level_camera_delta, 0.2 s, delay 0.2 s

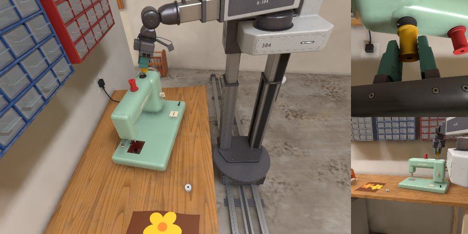R -179 388 775, -34 94 -7, 21 0 -98, 25. Camera 707, -7 68 73, 99 10 0

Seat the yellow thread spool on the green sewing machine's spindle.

R495500500500500500475
